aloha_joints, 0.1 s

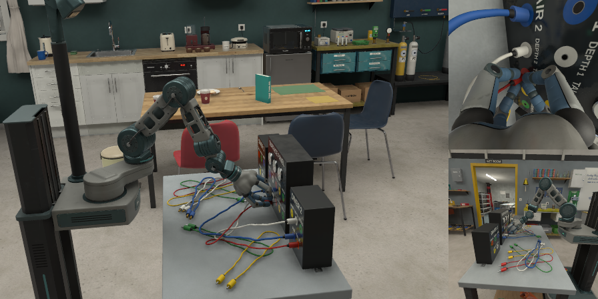R joints -42 66 37 126 -20 -29 20, 668 12 77, 76 -1 -65, 45 -71 54, 11, tips 0 -21 156, 11 0 152, 0 9 152, -22 0 157. Torso joints 588. Base. Camera 348 -1524 862, 9 93 -35, 99 -11 -3
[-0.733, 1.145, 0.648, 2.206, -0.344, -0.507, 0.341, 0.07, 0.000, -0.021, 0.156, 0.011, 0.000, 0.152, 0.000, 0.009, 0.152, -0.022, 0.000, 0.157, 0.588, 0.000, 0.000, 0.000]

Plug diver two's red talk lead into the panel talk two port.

[-0.730, 1.132, 0.640, 2.191, -0.326, -0.475, 0.360, 0.00, 0.000, -0.008, 0.150, 0.003, 0.000, 0.147, 0.000, 0.002, 0.147, -0.001, 0.000, 0.146, 0.588, 0.000, 0.000, 0.000]
